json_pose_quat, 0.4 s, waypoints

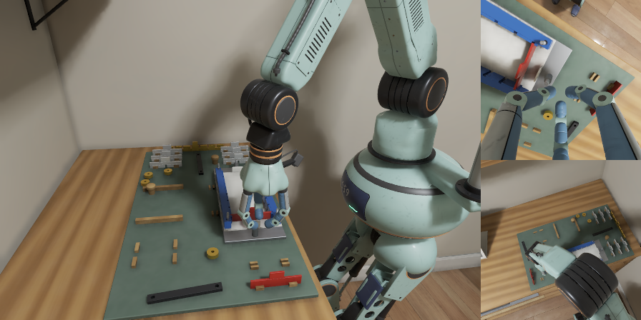R 396 187 942, 0 -3 -100, 1 100 -3, 18, tips 0 -17 146, 14 8 146, -15 9 147. Base. Camera 524 690 1353, -14 -87 -47, -99 15 2
{"arm": {"position": [0.396, 0.187, 0.942], "rotation": [0.001, -0.005, -1.000, 0.017], "gripper": 0.018, "thumb": [0.000, -0.017, 0.146], "index": [0.014, 0.008, 0.146], "middle": [-0.015, 0.009, 0.147]}, "base": [0.000, 0.000, 0.000]}

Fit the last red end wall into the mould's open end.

{"arm": {"position": [0.387, 0.298, 0.933], "rotation": [-0.001, 0.001, -1.000, 0.001], "index": [0.015, 0.008, 0.147], "middle": [-0.015, 0.008, 0.147]}}
